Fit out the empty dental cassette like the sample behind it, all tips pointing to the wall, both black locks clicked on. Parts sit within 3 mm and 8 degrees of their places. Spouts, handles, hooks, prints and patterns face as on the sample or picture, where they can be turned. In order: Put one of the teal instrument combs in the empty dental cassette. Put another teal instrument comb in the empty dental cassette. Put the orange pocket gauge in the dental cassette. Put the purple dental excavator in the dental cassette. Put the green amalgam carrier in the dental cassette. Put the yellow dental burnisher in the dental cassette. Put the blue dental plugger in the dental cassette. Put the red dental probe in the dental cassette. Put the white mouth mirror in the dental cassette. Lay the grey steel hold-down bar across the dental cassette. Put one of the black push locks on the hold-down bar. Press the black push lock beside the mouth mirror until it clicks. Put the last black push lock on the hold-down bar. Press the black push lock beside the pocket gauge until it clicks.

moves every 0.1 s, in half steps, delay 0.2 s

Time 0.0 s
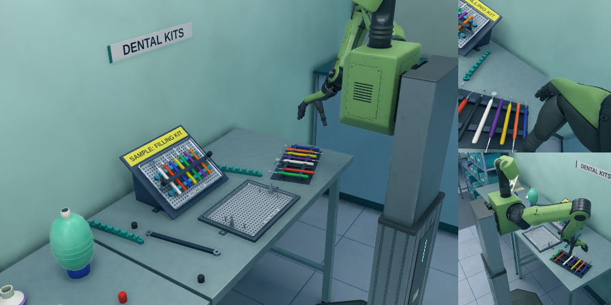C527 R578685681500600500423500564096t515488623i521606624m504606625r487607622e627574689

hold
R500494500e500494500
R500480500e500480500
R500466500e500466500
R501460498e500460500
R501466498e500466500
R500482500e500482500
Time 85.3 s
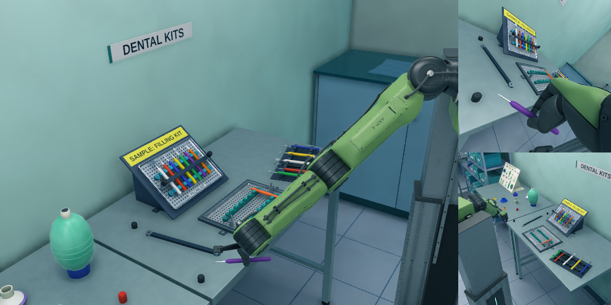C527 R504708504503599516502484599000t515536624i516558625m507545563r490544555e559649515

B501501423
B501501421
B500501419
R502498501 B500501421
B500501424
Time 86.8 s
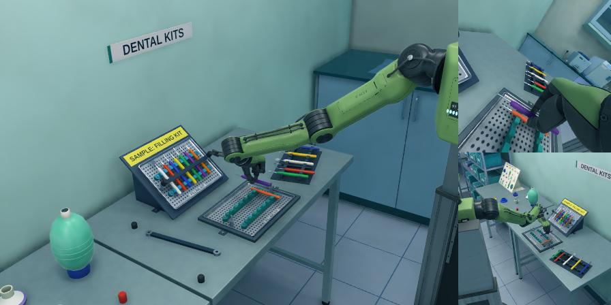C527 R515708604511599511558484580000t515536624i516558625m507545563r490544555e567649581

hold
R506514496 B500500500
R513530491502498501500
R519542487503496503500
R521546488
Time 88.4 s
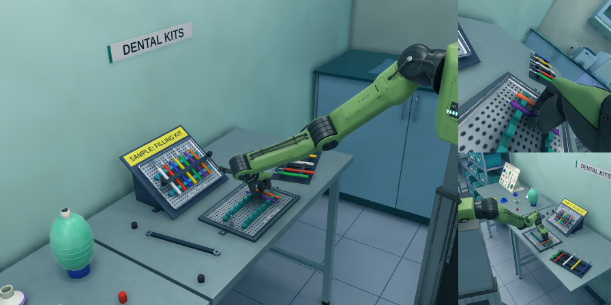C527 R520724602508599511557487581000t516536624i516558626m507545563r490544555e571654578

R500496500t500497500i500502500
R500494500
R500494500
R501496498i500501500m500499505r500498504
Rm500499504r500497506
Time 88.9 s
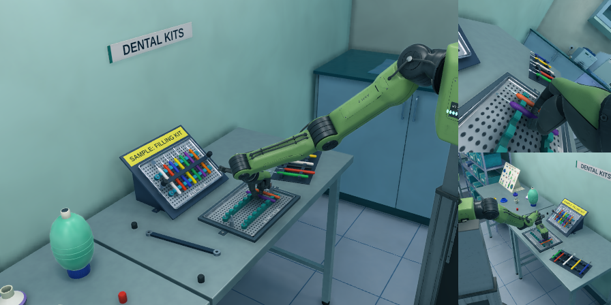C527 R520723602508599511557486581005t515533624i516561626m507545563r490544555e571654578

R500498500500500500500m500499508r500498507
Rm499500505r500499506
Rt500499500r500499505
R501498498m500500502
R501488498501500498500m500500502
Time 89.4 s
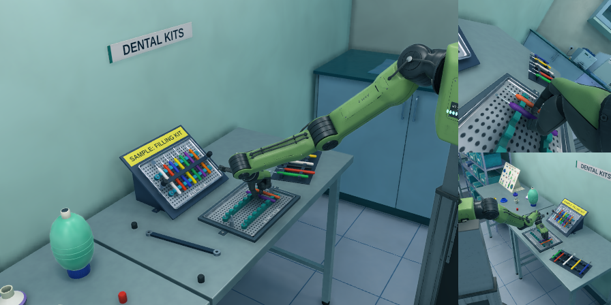C527 R519722602508599511557486581005t515532624i516562626m506544571r490541564e571654578

R500476500503500499500m500500502
R493460501503500499500m500500502
R488448503501498498500m500500502
R477444507497490497500
R474452508494478495500
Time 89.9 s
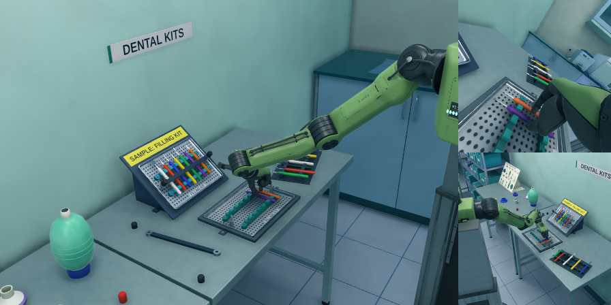C527 R519716602509599513557484581006t515532624i516562626m506544573r490540566e571653581

R487474500495466497500
R506492492499456502500
R523502484503454503500
R528500482503458503500
R524500482501466503500
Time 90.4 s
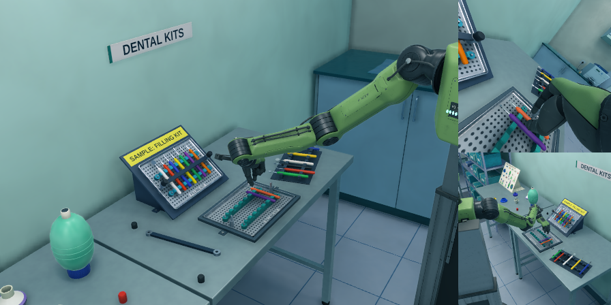C527 R516708601507599513532486594006t515532624i516562626m506544574r490540566e578656589

R516502485499474502500
R508502493
R502500496500496500500
R498500499
hold
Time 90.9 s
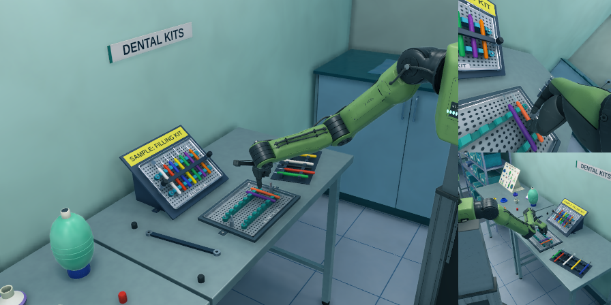C527 R520708598502599515510485598006t515532624i516562626m506544574r490540566e585659595

R500500500 B499500499
B495500489
B488500473
B480501455
R506498507 B475501445
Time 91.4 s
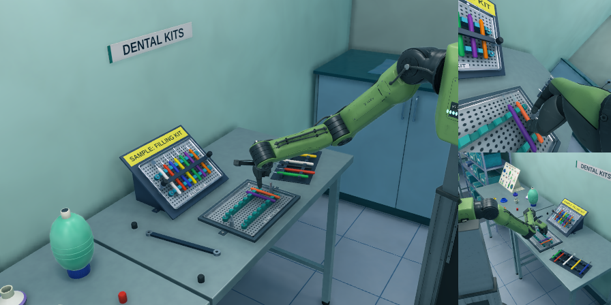C527 R522709602502599515512485598006t515532624i516562626m506544574r490540566e589659600

B473501443
B476501448
B481501459
B490500477
R495500496
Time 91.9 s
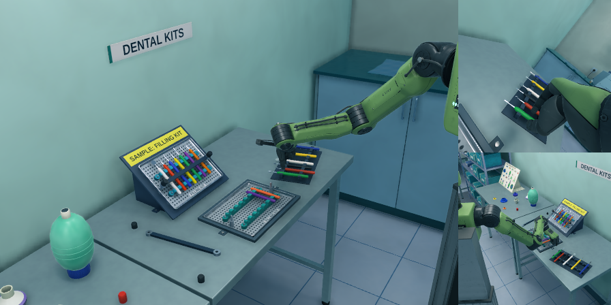C527 R550708637505599514531486594006t515532624i516562626m506544574r490540566e614659620

R495500496
hold
hold
hold
hold
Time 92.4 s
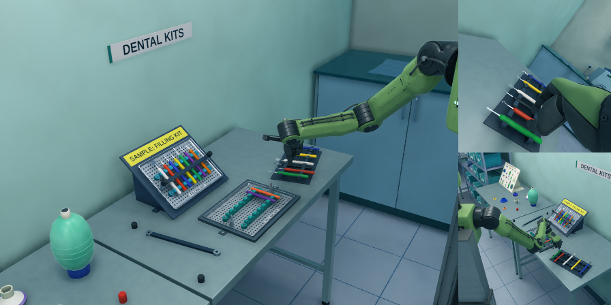C527 R553709639505599514533485593006t515532624i516562626m506544574r490540566e615659621

hold
hold
R498514499497500501500
R500528500
R501542498495500502500
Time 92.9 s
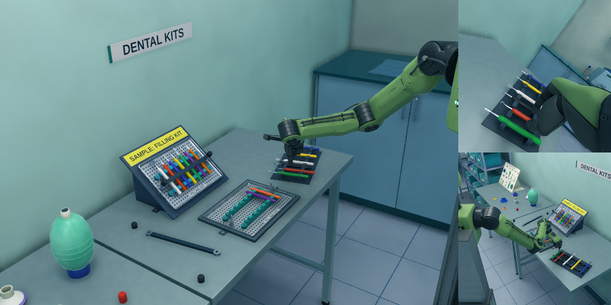C527 R553709640505599514533485593006t515532624i516562626m506544574r490540566e616659621

R498548499494500504500
R498546499
R498538499495500502500
R501530498
R500522500497500501500
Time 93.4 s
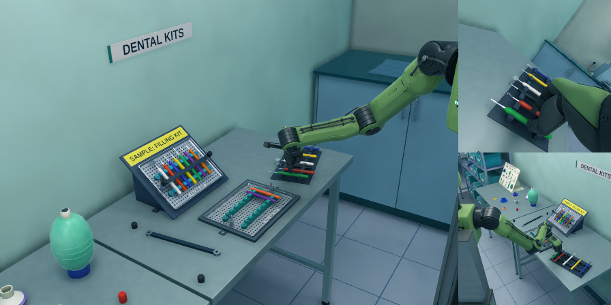C527 R553720640503600509533490594006t515532624i516562626m506544574r490540566e616661618

R500510500
hold
hold
hold
Rt500504500i500495500
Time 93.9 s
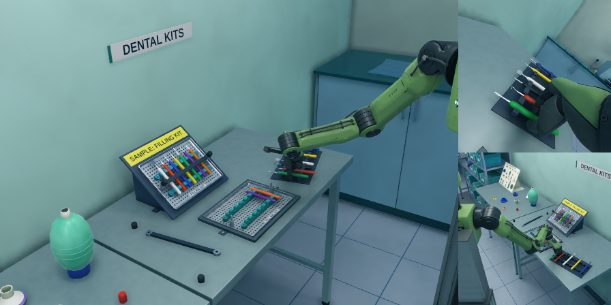C527 R553724639503600507533492594006t515532624i516562626m506544574r490540566e616662617

Ri500494500
R500500500t500504500i500494500
Rt500501500i500497499
Rt500505498i501494497m500500499r500501499
Rt501510497i502490496m500500497r500500497
Rt501512496i502488496
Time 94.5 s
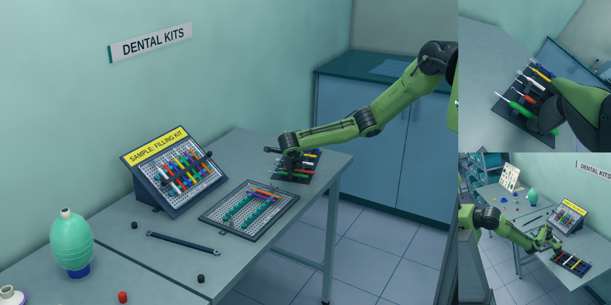C527 R553724640503600507533492594002t515534624i516558626m506544574r490540566e616662617

Rm500500497r500500497
Rm500500497r500500497
Ri502489496m500500497r500500497
Rm500500497r500500497
R500498500
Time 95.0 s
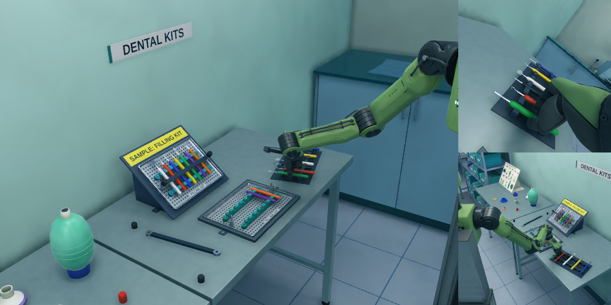C527 R553724640503600507533492594000t515535624i516557625m506544569r490540561e616662617

R500486500502500501500m500500497r500501497
R500472500503500499500
R499456502505508498500
R495448506506520496500m500500497r500501499
R490456513504534495500
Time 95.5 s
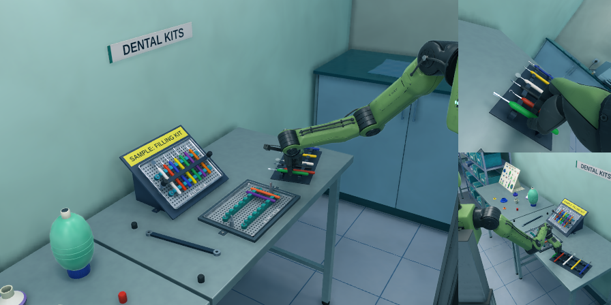C527 R553718640504599510535490593000t515535624i516557625m506544566r490541557e615661618

R488470521503546493500
R489480524501552494500m500501499r500501499
R492482523500550496500
R496484518501542498500
R499486511503532499500
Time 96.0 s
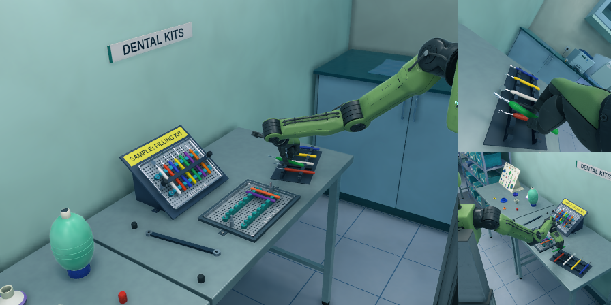C527 R550710645513599509568485572001t515535624i516557625m507545563r490543556e599652613

R502492505
R502498501500504500500
hold
R500500500500500500500
B501500502
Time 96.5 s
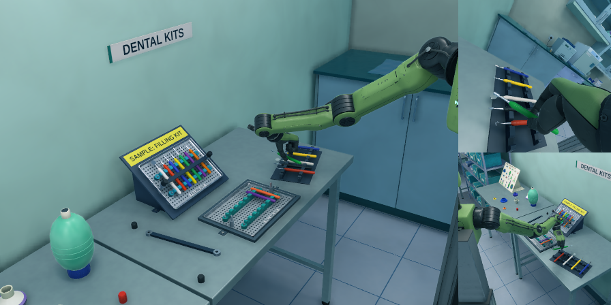C527 R550709646514599507577484561001t515535624i516557625m507545563r490543556e594648611

B505500511
B512500527
R496500494 B520501546
B526501559
B529502565
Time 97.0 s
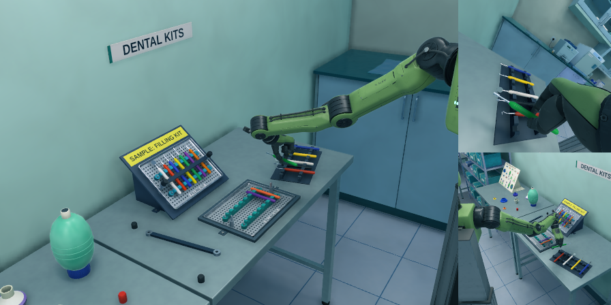C527 R540709636513599508573485567001t515535624i516557625m507545563r490543556e585648603

R500498496 B528502562
B523501553
R505498503 B517501536
B508500519
R501500507
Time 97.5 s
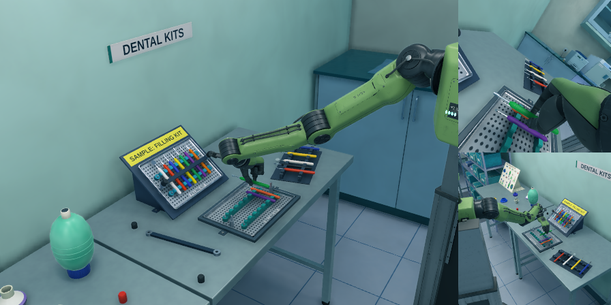C527 R512709597512599511558484580001t515535624i516557625m507545563r490543556e563648576

hold
R502498505
hold
hold
R499500497
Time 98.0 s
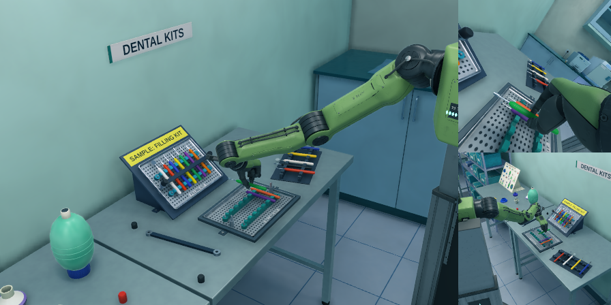C527 R511709597512599511557484580001t515535624i516557625m507545563r490543556e563648575

hold
hold
R508514497502500501500
R516530494504500502500
R521542492505500503500
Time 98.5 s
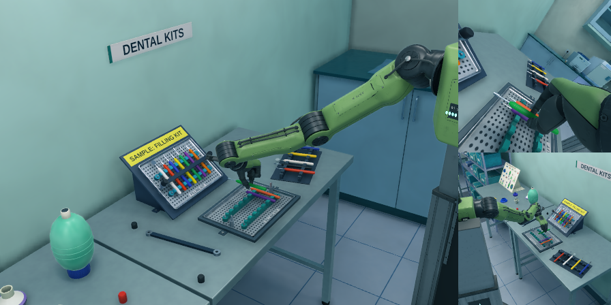C527 R512710597511599512558484580001t515535624i516557625m507545563r490543556e563649575

R523544493505500504500
R518544495501500503500
R505540498497500503500
R500530500497500503500
R498520499
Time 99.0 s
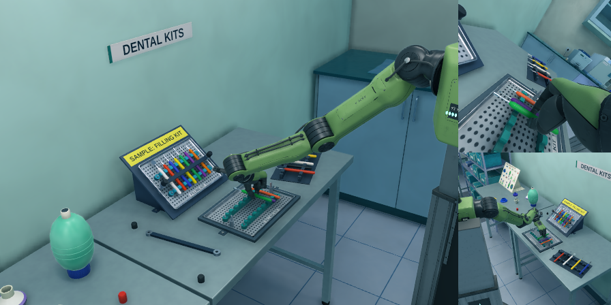C527 R516721596509599513558484580001t515535624i516557625m507545563r490543556e566653573

R500510500499500502500t502511496i501490496
hold
R501500498
hold
hold
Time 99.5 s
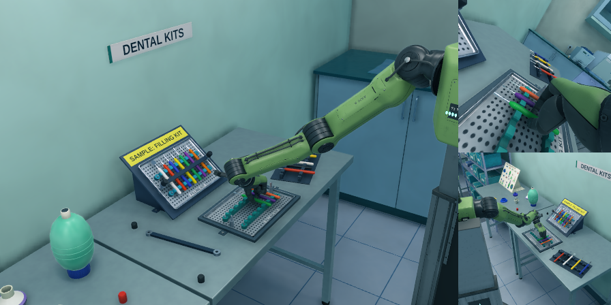C527 R516724596508599512558486580001t516535624i516557625m507545563r490543556e566653572

hold
Rt501506499i501495499
Rt500499500i500499500
R500498500t500498500i500501500
R498496499t500498500i500502500
R498496499
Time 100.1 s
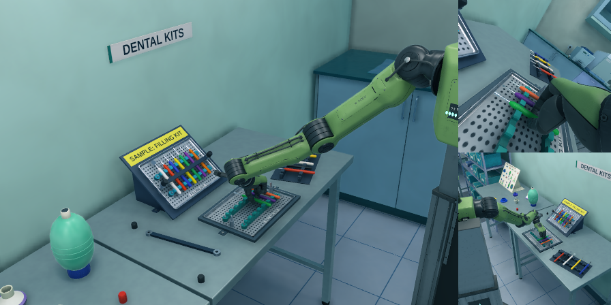C527 R516724596508599512558486580003t515534624i516558626m507545563r490543556e566653572

R500494500i500501500
R500494500t500501500
Ri499502500m500498503r500498504
Rt499500500m500499503r500497506
Rt500499500m500499507r500497507
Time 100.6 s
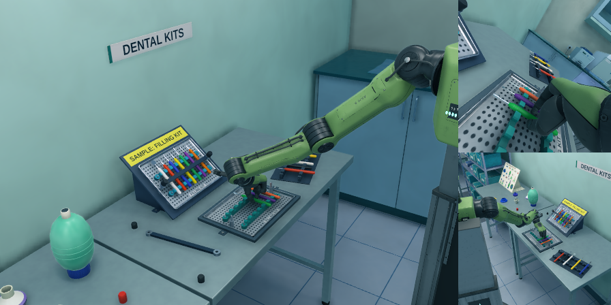C527 R516723596508599512558485580004t515533624i516559625m507545563r490543556e566653573

Ri500501500m500500504r500499506
hold
R501496498m500500502r500501503
R501486498501500498500
R500474500503500497500m500500502
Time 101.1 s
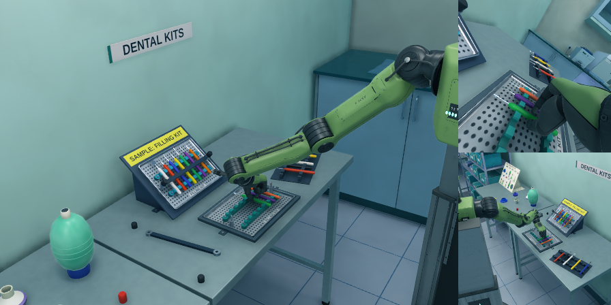C527 R516722596508599512558485580006t515532624i516561626m507544569r490540565e566653573

R492458503m500500502
R483446508499500497500m499500502
R469446525495492497500m499500502
R459454547492480498500m500500502
R460478563496466500500
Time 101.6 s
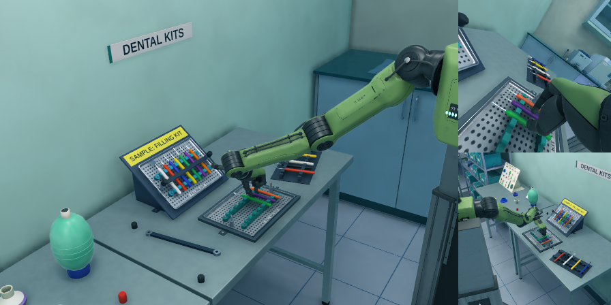C527 R513713597510599513557484580005t515532624i516561626m506543573r490540566e564650576

R467500568498454504500m500500501
R473514563501448503500
R475516555502450501500
R479516541502460501500
R485512528504472502500
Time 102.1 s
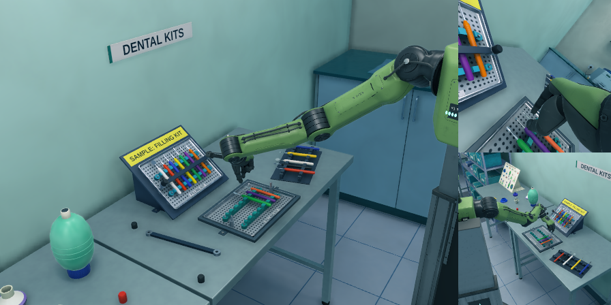C527 R504710613505599513525486596005t515532624i516561626m506543574r490540566e568649587

R493506515502484501500
hold
R500500500
hold
B499500499
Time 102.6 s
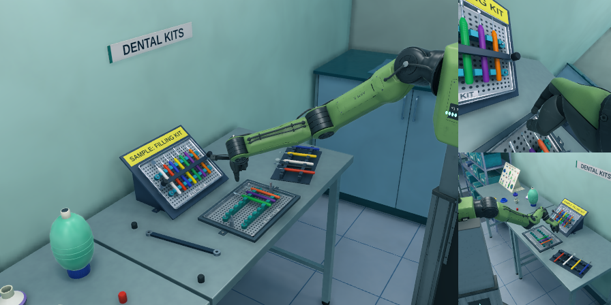C527 R501712618502599515507485599005t515532624i516561626m506543574r490540566e570649590

B492500493
B479500482
B463501468
R509496509 B451502457
R510496511 B443503451
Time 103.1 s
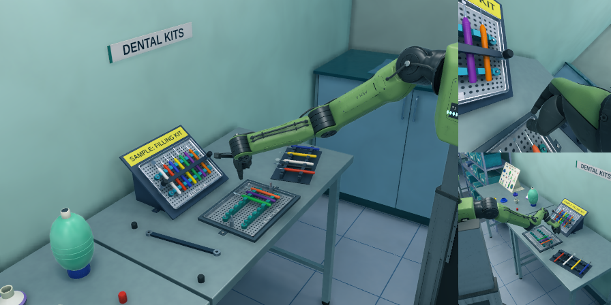C527 R510713629503599515511484598005t515532624i516561626m506543574r490540566e579649599

B440503449
B442503452
B448502457
B459502466
R497500497 B472501477
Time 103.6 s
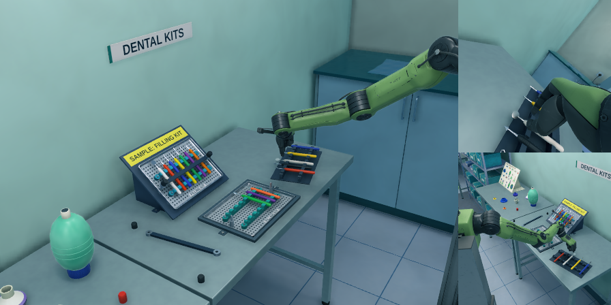C527 R556712673505599514529485595005t515532624i516561626m506543574r490540566e617649630

R495500496 B487501490
R493502492
hold
R497500497
hold
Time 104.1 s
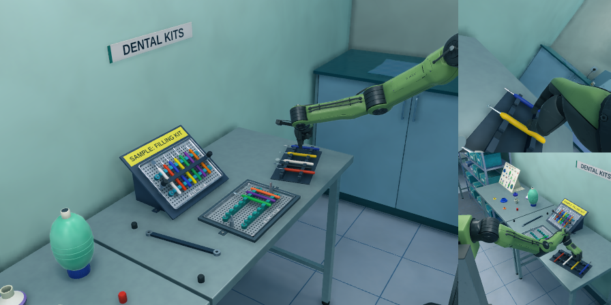C527 R567713681506599514533485593005t515532624i516561626m506543574r490540566e627649636

hold
hold
hold
hold
hold
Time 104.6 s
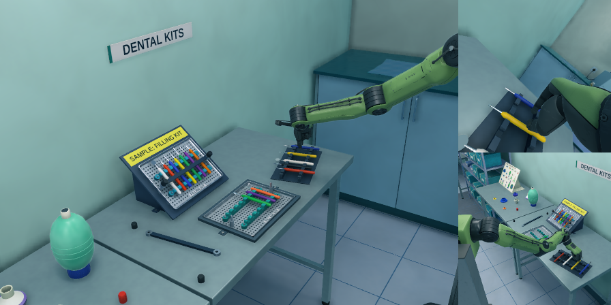C527 R567712681506599514533485593005t515532624i516561626m506543574r490540566e627649636

hold
R504516502499500502500 B500500500
R504532502497500503500
R504542502495500502500
R502542501494500504500
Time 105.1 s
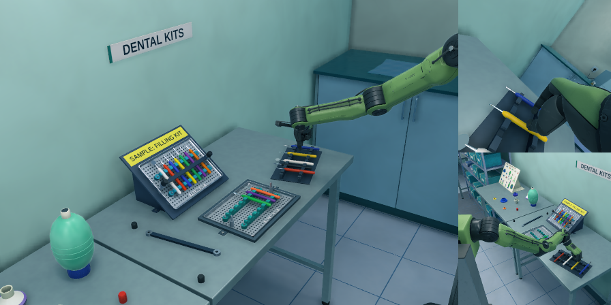C527 R568716681505599513533486593005t515532624i516561626m506543574r490540566e627650635

R500534500494500504500
R500522500
R500510500497500501500
hold
hold
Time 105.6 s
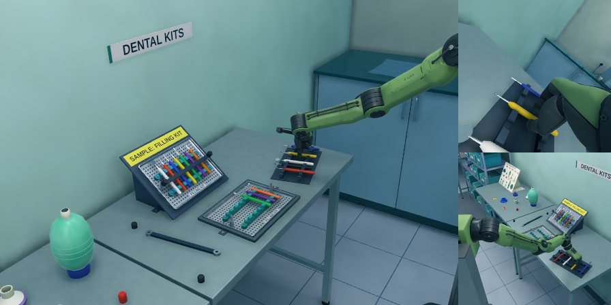C527 R568723681503600509533491594005t515532624i516561626m506543574r490540566e624650632

hold
Rt500503500i501495500
Rt500504500
Ri501494500
Rt499500500i500498499
Rt500504499i500494498m500500499r500500499
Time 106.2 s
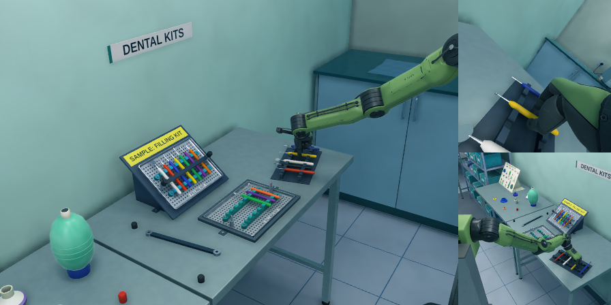C527 R568723681503600508533491594002t515534624i516558626m506543574r490540566e624650632

Rt501509497i501490496m500500497r500500497
Rt501512496i501489496
Rm500500497r500500497
Ri502489496m500500497r500500497
Rm500500497
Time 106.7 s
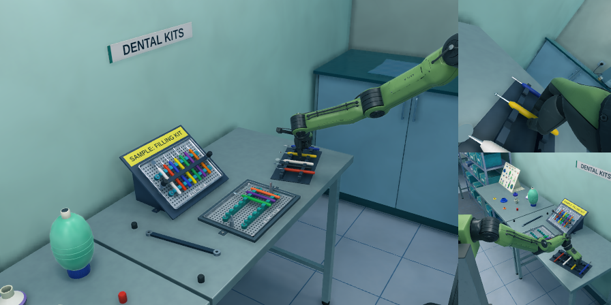C527 R568723681503600508533491594000t515535624i516556625m506544571r490540563e624650632

Rm500500497r500500497
hold
R501492498502500501500t501511497m500500497r500501497
R499480497504500500500
R499464497505502498500
R502454492506508496500m500500497r500501498
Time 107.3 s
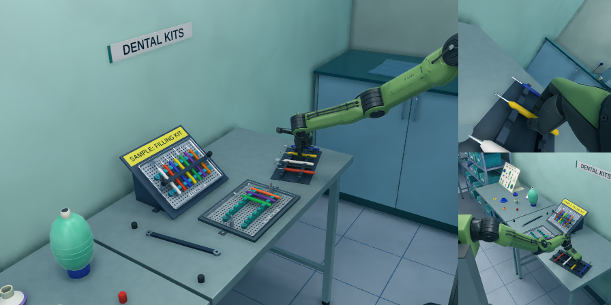C527 R568722681503600509533490594001t515535624i516556625m506544567r490541558e625650633

R506456478503520497500
R509462460501534498500
R511472448499544497500m500501498r500501499
R512478440499546497500
R513484438499546497500
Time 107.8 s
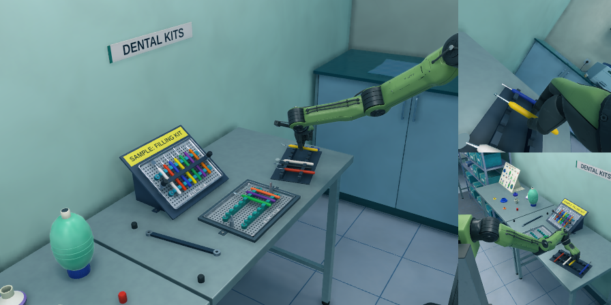C527 R569712675507599512549486586001t515535624i516556625m506544564r490542556e623649632

R512486440502542496500
R512490450502534496500
R509494460502524496500
R506496478501514498500
hold
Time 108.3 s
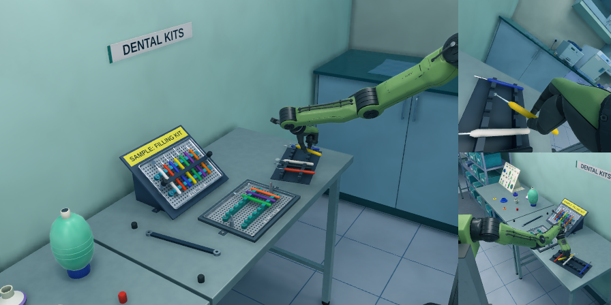C527 R572709661513599509576484563001t515535624i516556625m506545562r490543555e616648624

R501500498498500499500
hold
B501500501
R500500500500500500500 B508500507
B521500519
